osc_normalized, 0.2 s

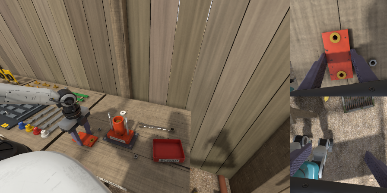R 300 -269 362, 0 0 -100, 0 -100 0, 128. L 235 550 16, 0 0 -100, 93 36 0, 56. Base. Camera 139 57 543, 64 53 -56, 64 -77 0

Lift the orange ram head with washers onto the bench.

[0.000, 0.000, 0.000, 0.000, 0.000, 0.000, -1.00, 0.003, 0.001, -0.014, 0.000, 0.000, 0.000, -0.18, 0.000, 0.000, 0.000]
